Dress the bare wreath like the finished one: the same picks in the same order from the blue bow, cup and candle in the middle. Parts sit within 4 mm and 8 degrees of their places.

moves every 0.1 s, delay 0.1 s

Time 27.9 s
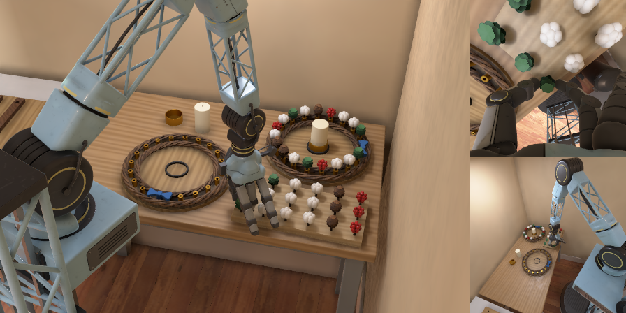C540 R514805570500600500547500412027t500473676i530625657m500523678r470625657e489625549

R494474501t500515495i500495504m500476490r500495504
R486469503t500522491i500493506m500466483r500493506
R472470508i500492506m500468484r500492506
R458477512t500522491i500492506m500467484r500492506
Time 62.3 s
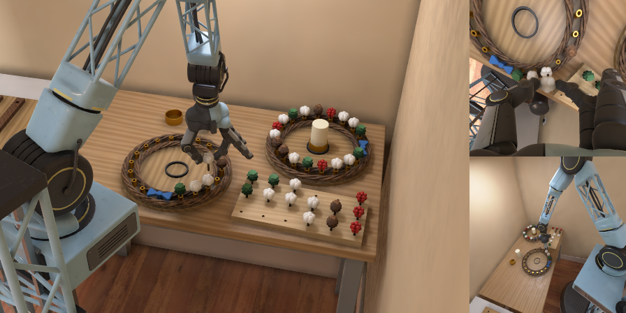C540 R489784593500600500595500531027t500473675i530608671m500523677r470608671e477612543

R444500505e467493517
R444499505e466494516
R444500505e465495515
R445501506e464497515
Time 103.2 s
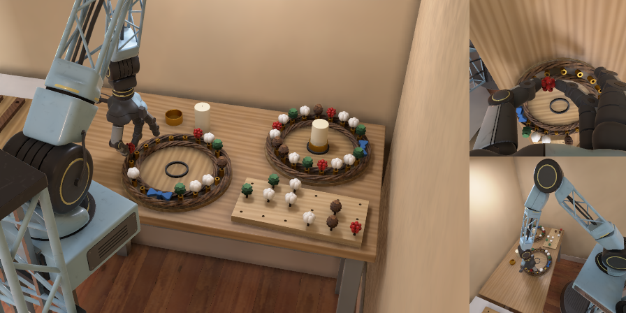C540 R433797619500600500546500589022t500477675i530595676m500523677r470595676e454624572

R500504500
hold
hold
hold
R500507500t500511496m500482493
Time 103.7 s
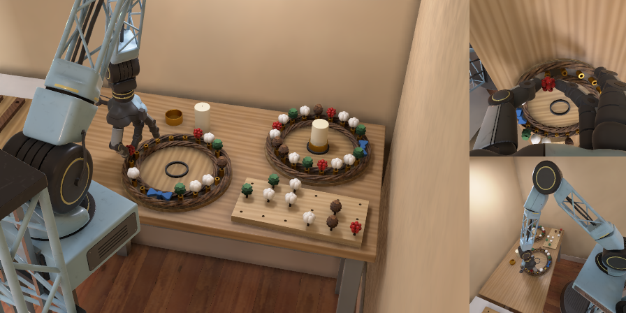C540 R433798619500600500546500589022t500477675i530595676m500523677r470595676e453625573

R500513500t500501500m500499500
R500513500t500499500m500501500
R500506500
Rt500499500
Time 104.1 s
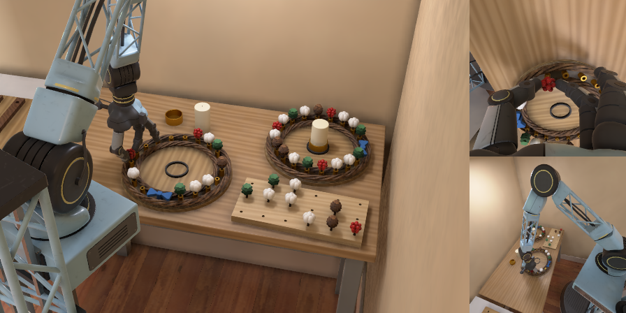C540 R433802619500600500546500589025t500476675i530595676m500525678r470595676e453628575

Rm500500499
R500499500t500495500i500502499m500504500r500502499
R501497500t500493500i500515492m500506500r500515491
R503489499t500493500i500517491r500521488
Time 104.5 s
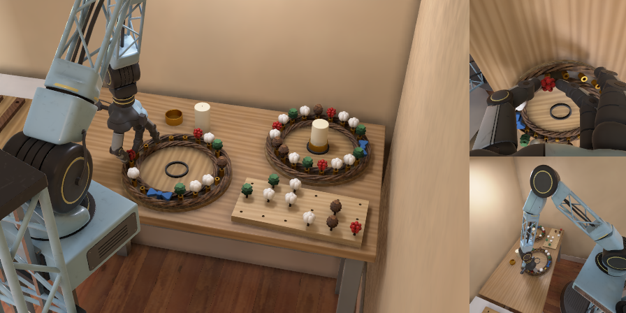C540 R433803619500600500546500589028t500474676i530595676m500526678r470595676e452628576

R508480497t500496500i500517490m500502500r500520487
R518474492500499500500i500516489r500516489e519482476
R529474487i500513490r500506495e526482471
R542481483500499500500i500510492r500504496e531486470
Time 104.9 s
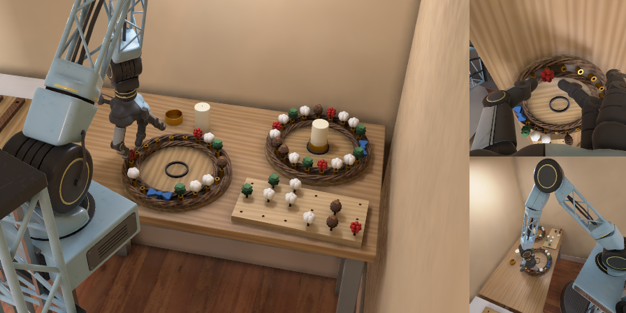C540 R436796617500600500545500589039t500468676i530614665m500530678r470616665e456623570

R549489480500499500500r500505496
R553496477499498500500
R554498478r500504497
R554499478500499500500i500501499r500505496
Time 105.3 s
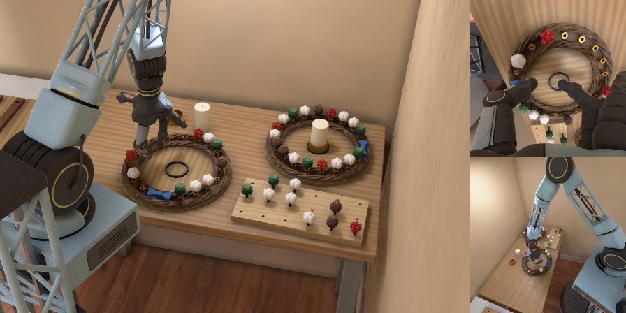C540 R455790610500600500543500590039t500468676i530624658m500530678r470619662e468618558

R554500477500499500500r500504496e535501472
R554500477500498500500
R555500478r500503497
R554500478500498500500r500505496
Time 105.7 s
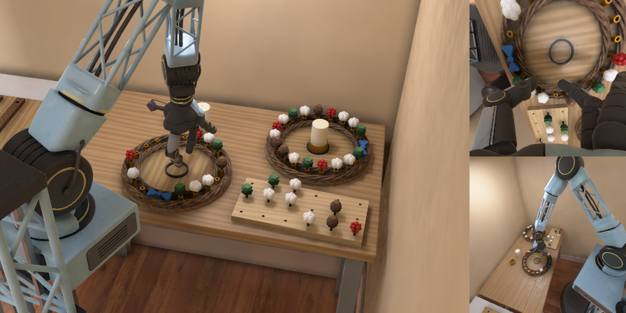C540 R477790601500600500541500591039t500468676i530623658m500530678r470621660e483618547

R553500478
R554500478r500504496e530506469
R553501479500499499500r500501499e529508470
R546502481500498499500e524508474
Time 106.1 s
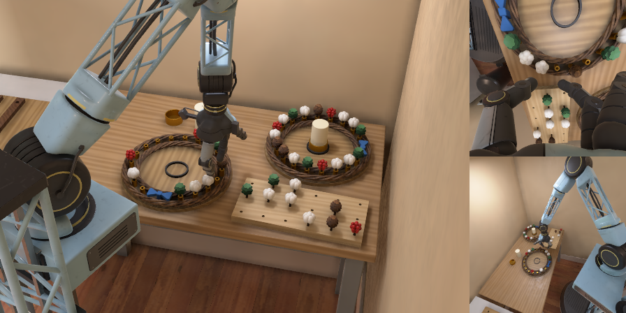C540 R499790592499600500540500592039t500468676i530623658m500530678r470625657e495620535

R537502485e518507480
R526502489e512505487
R518502493500500500500e508504492
R510502496
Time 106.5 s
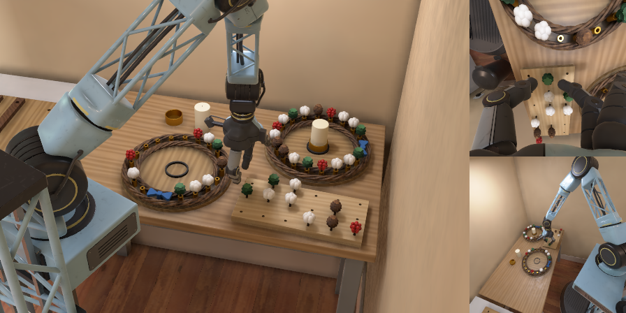C540 R515791585500600500538500593039t500468676i530623658m500530678r470625657e504623525

R506502498
hold
hold
hold
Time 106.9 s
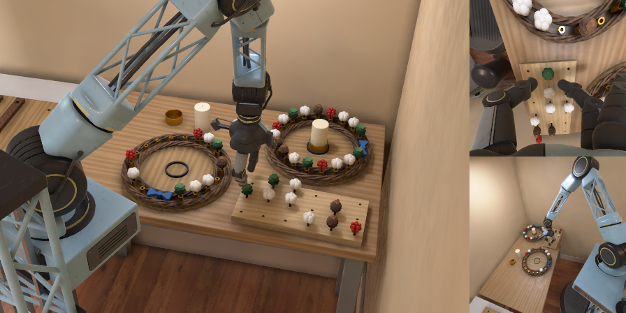C540 R518792584500600500538500593039t500468676i530623658m500530678r470625657e505624524

R500510500
R500521500
R500529500
R500527500
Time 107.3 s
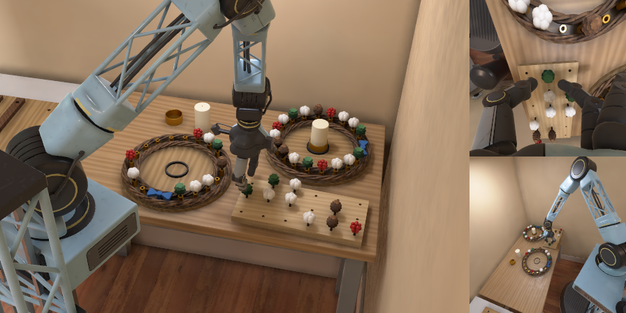C540 R518797584500600500538500593039t500468676i530623658m500530678r470625657e506627527

R499520500
R500512500
R499505500
hold
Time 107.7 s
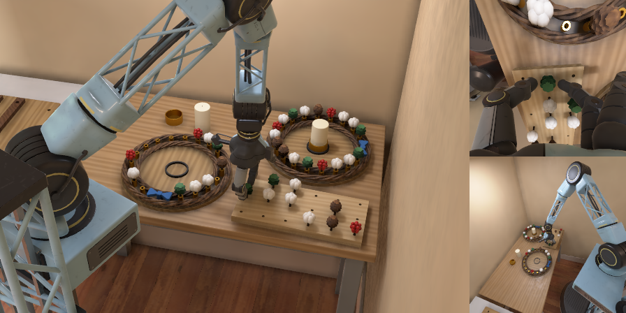C540 R518805584500600500538500593039t500468676i530623658m500530678r470625657e508632532

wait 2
Rt500501500m500499500
R500501500t500504500m500495500
hold
Rt500504500
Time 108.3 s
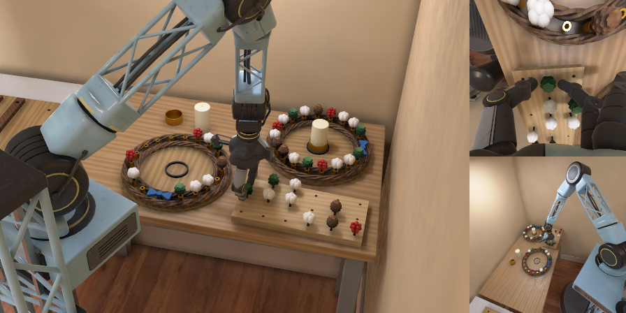C540 R518805584500600500538500593037t500469676i530623658m500529678r470625657e508632533

Rt500504500m500496500
R500498500t500504500m500496500
R500491500t500504500m500496500
R500483500t500499500m500499500
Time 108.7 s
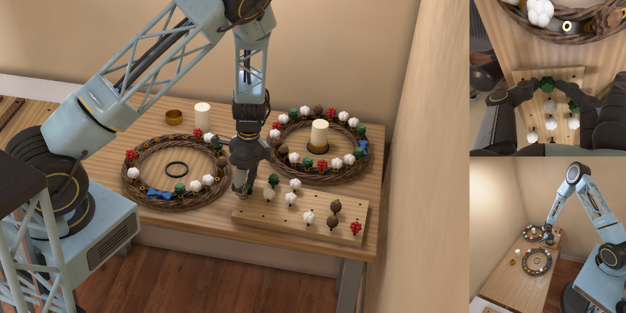C540 R518805584500600500538500593028t500473676i530623658m500524678r470625657e508632533

R497472500t500507498i500499500m500487496r500497503e494482483
R491464501t500516494i500496503m500474489r500493506e489476480
R478461501t500523491i500493506m500467484r500493506e480471485
R464465503i500493505m500469485r500492506e473471494
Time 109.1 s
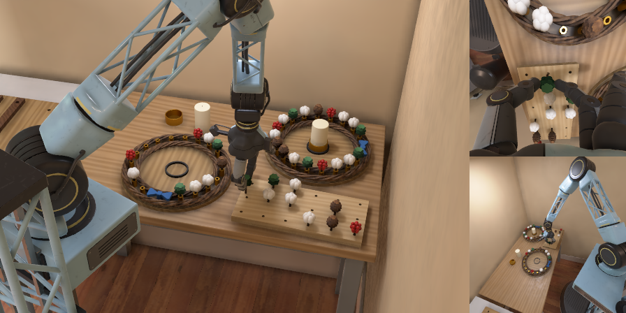C540 R517795584500600500538500593024t500474675i530619662m500522678r470623659e505625527

R452477504t500523491i500494504m500468485r500492506e470475505
R446488504t500522491i500495504r500492506e470481514
R444496504i500492505r500492505e471486521
R443499505i500492505r500492505e471489523
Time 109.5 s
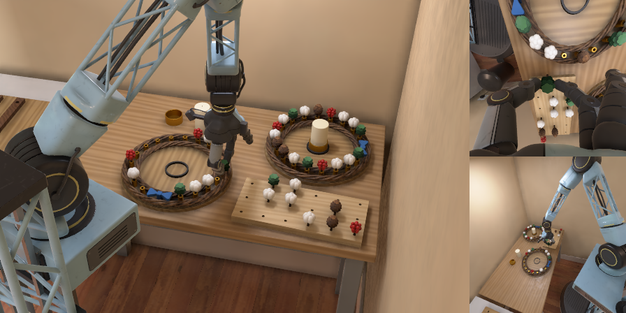C540 R499784585500600501538499593023t500475675i530611668m500521677r470613666e493615528

R443500504i500495503r500492505e470491524
R443500504i500495502r500492505e467492524
R443500504i500496502r500492504e466492524
R444501504e467495523
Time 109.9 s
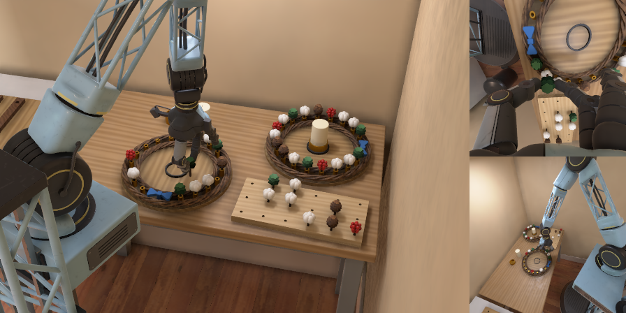C540 R476784587500600501538499593023t500475675i530604672m500521677r470604672e480610538

R446503505i500495502e470498523
R449507503r500496502e470502526
R457513503e472506529
R467518502i500497501e474510530
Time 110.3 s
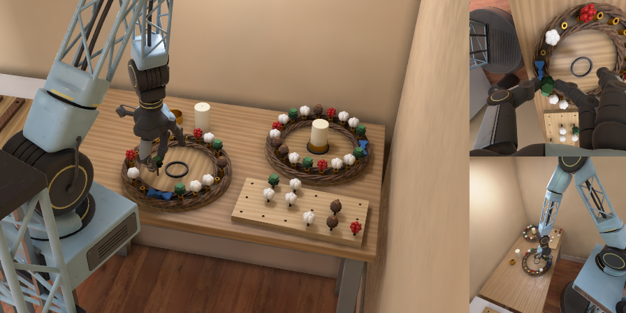C540 R454785589500600501538499593023t500475675i530598675m500521677r470598675e466609548

R481519502e480512526
R492517501e487511520
R498512500500500500500
R500507500
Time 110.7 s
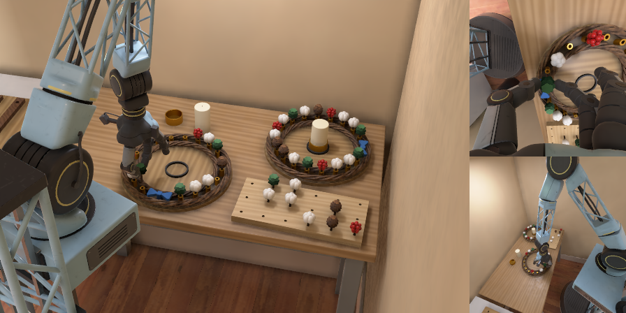C540 R444793590500600500538500593023t500475675i530595676m500521677r470595676e457613558

hold
hold
hold
R500504500
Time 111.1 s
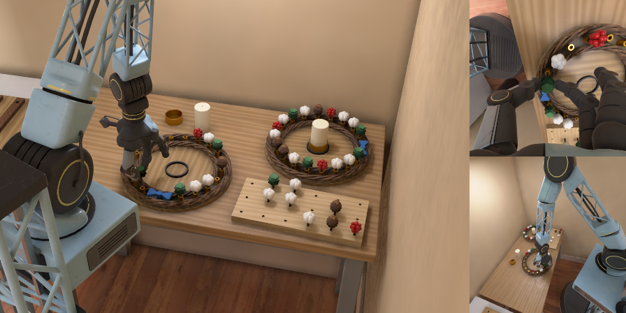C540 R444794590500600500538500593023t500475675i530595676m500521677r470595676e456614560

R500507501
R500510501
R500509500
R500506499
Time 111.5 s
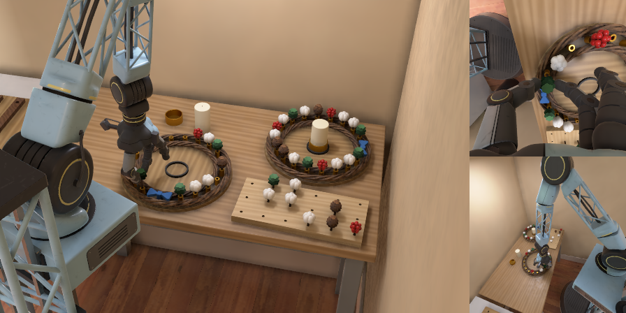C540 R444797590500600500538500593023t500475675i530595676m500521677r470595676e455616563

hold
hold
R500500500
R500501500t500517494m500475490
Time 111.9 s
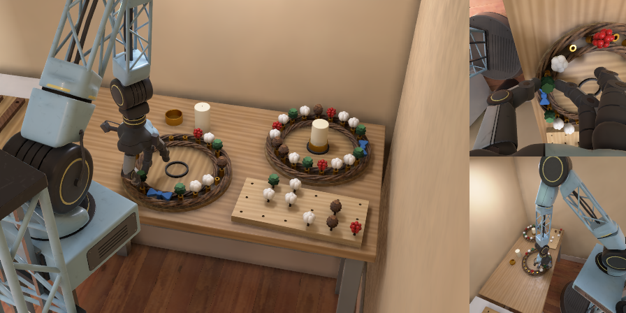C540 R444798590500600500538500593023t500475675i530595676m500521677r470595676e453617565

R500507500t500506498m500491497
R500513500t500499500m500500501
R500512500m500501500
R500506500t500499500
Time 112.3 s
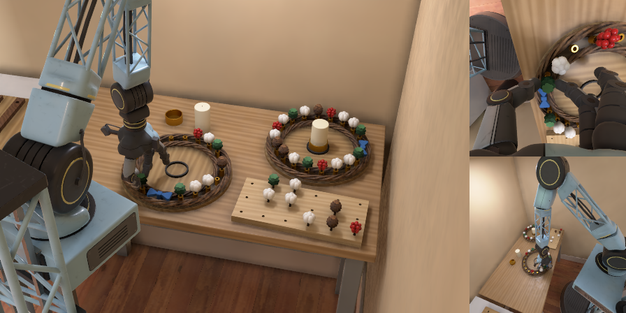C540 R444802590500600500538500593026t500474675i530595676m500523678r470595676e452619568

Rt500499500m500500499
Rt500497500m500502499
R500499500t500494500i500510495m500505500r500510495
R500496500t500493500i500516491m500506500r500517491
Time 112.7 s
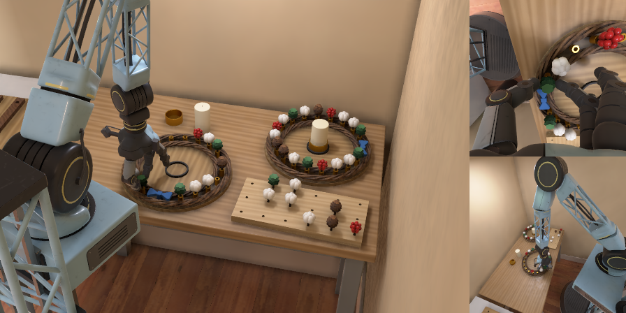C540 R444803590500600500538500593029t500472675i530595676m500525677r470595676e450620569

R503489499500499500500t500496500i500517491r500521487
R508481498t500499500i500516490r500519487
R518475495500497500500i500513491r500512491
R529475491500495500500i500511491r500509493e529482464
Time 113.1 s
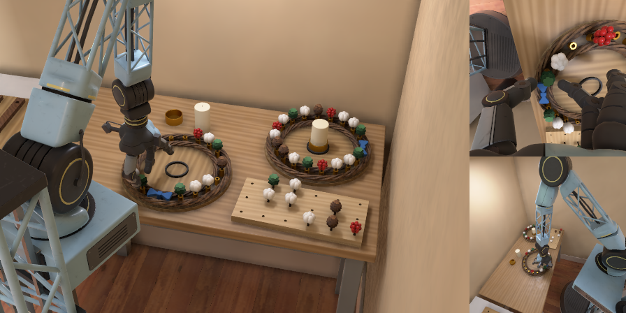C540 R446797589500600500537500593039t500468675i530615665m500530678r470618663e454617565

R541481487500494500500r500505496e528486467
R549488485500493501500i500505496e528491471
R554495484499492501500e529497476
R555499485500492500500e527500479
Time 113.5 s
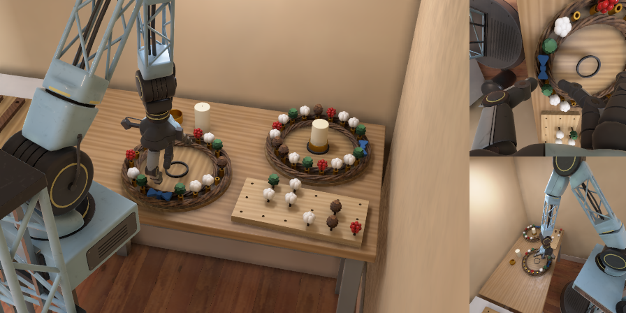C540 R463790584500600500528500596039t500468675i530624657m500530678r470624658e465611551

R553500485500492500500e528502479
R552500485500492500500e532503475
R553500485500491500500e536505471
R553500484500491499500e537507468
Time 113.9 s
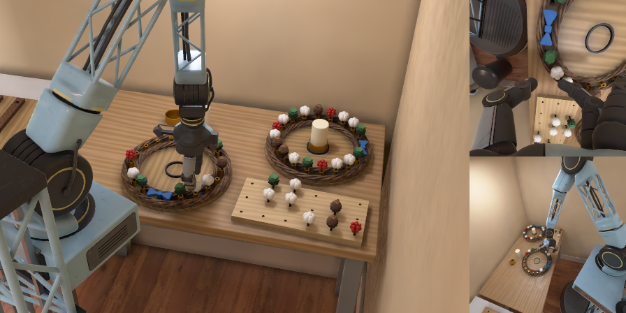C540 R485790578499600500517500599039t500468675i530625657m500530678r470624657e478611542

R554499484500492499500e536508467
R554500484500492500500e534509466
R554500485500492500500e532511466
R554500485500492500500
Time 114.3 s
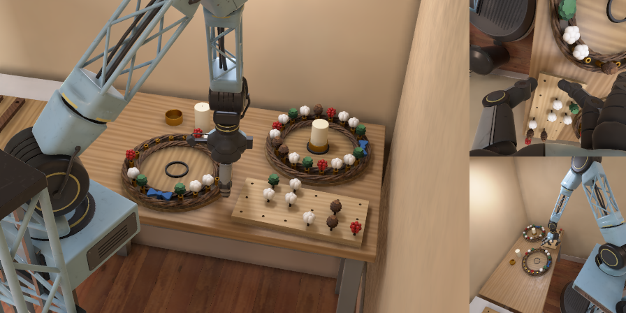C540 R507790572499600500504500600039t500468675i530625657m500530678r470624657e493615528

R555499484500492499500
R555500484500492499500
R554500485501492500500
R554500484501492500500
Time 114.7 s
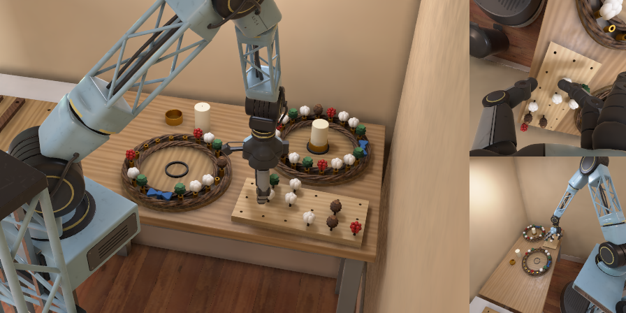C540 R529790565500600500493500600039t500468675i530625657m500530678r470624657e505620514

R555500484500492499500
R554500485500492499500e523519471
R553500486500491500500
R554501483500492500500
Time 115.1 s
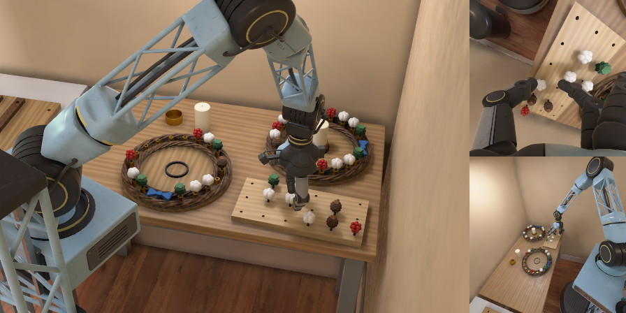C540 R551790559500600500481500598039t500468675i530625657m500530678r470624657e515627501

R547502486500493499500
R538502490500494499500
R527501493500496499500
R519502494501497499500
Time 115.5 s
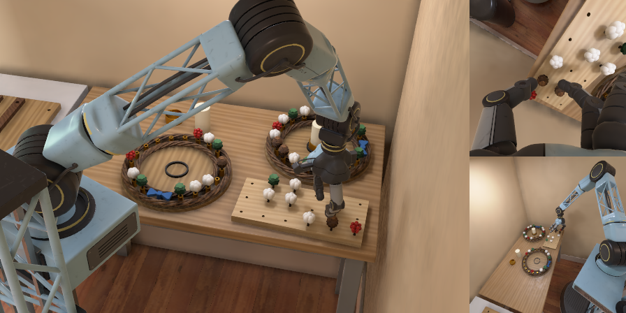C540 R569791554499600500471500596039t500468675i530625657m500530678r470624657e523635492

R511502497
R506502499
hold
R500501500
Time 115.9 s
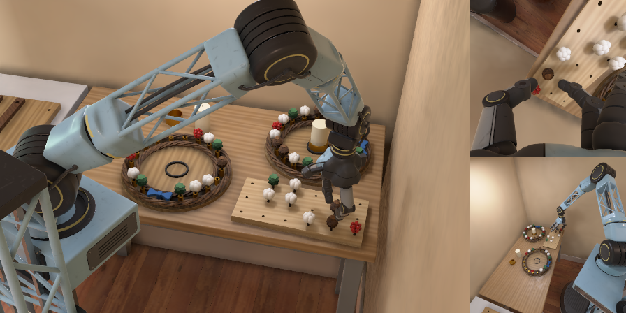C540 R574791552500600500469500595039t500468675i530625657m500530678r470624657e525638490

hold
hold
R500509500
R500519500
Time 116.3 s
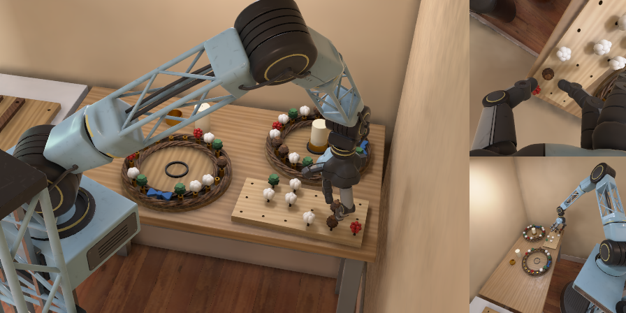C540 R574792552500600500469500595039t500468675i530625657m500530678r470624657e525638490

R499527500
R500525500e509517505
R499519500e507514503
R500511500
